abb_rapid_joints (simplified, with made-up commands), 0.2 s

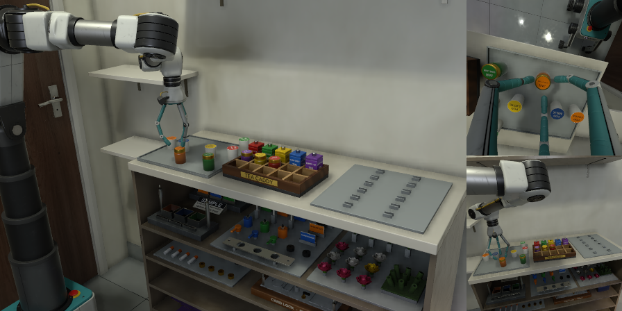R joints 87 78 -109 129 74 -73 -17, 409 -367 86, 0 0 -100, 34 94 0, 50, tips 0 -31 199, 27 16 200, -27 16 200. Torso joints 498. Base. Camera -730 -1385 604, 77 53 -36, 55 -83 -4
MoveAbsJ [86.6,78.4,-109.3,129.1,74.4,-73.3,-17.1], v10, fine, tool0;
g_MoveTo 49.6;
Set_thumb [0.0,-31.2,199.2];
Set_index [26.9,15.8,199.5];
Set_middle [-27.1,15.7,199.7];
Set_torso [498.4];
Set_base [0.0,0.0,0.0];

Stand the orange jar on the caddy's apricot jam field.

MoveAbsJ [85.8,78.0,-109.6,128.2,73.9,-72.4,-17.5], v20, fine, tool0;
g_MoveTo 49.5;
Set_thumb [0.0,-31.3,199.2];
Set_index [27.1,15.8,199.5];
Set_middle [-27.2,15.7,199.7];
Set_base [0.0,0.1,0.0];
